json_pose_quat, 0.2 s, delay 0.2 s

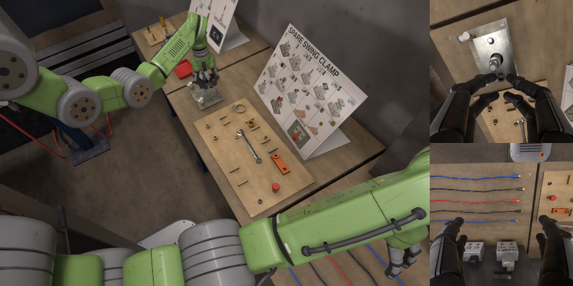R 561 -320 270, 0 0 -100, 0 100 0, 126, tips 18 -74 147, 18 74 147, -18 74 147, -18 -74 147. L 543 423 101, 0 0 -100, 95 -30 0, 15, tips 18 15 146, 18 -16 146, -18 -11 145, -18 12 145. Base. Camera 299 -316 817, 15 53 -83, 88 -46 -14
{"right": {"position": [0.561, -0.320, 0.270], "rotation": [0.001, 0.000, -1.000, 0.000], "gripper": 0.126, "thumb": [0.018, -0.074, 0.147], "index": [0.018, 0.074, 0.147], "middle": [-0.018, 0.074, 0.147], "ring": [-0.018, -0.074, 0.147]}, "left": {"position": [0.543, 0.423, 0.101], "rotation": [0.001, 0.807, 0.591, -0.001], "gripper": 0.015, "thumb": [0.018, 0.015, 0.146], "index": [0.018, -0.016, 0.146], "middle": [-0.018, -0.011, 0.145], "ring": [-0.018, 0.012, 0.145]}, "base": [0.000, 0.000, 0.000]}

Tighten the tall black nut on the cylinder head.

{"right": {"position": [0.561, -0.319, 0.270], "rotation": [0.001, 0.000, -1.000, 0.001]}, "left": {"position": [0.559, 0.426, 0.101], "rotation": [0.001, 0.427, 0.904, -0.001], "gripper": 0.016, "thumb": [0.018, 0.016, 0.146], "index": [0.018, -0.015, 0.146], "middle": [-0.018, -0.016, 0.146], "ring": [-0.018, 0.016, 0.146]}}
